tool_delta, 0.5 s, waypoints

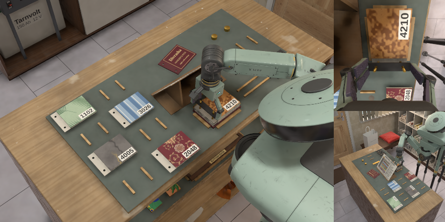R 133 1125 861, 0 100 0, 66 0 -75, 99. Base. Camera 1198, -1 80 60, 100 1 0

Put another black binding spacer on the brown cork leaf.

R500500525500499500515 B500500500
